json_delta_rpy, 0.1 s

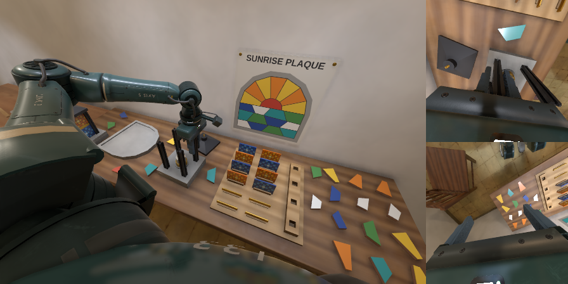R 373 -303 392, 0 0 -100, 0 100 0, 110. L 383 375 98, -1 0 -100, -98 -22 1, 26. Base. Head 39 42. Camera 94 53 519, 57 46 -68, 63 -78 0

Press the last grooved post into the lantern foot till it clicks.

{"left": {"grip": 0.29}}
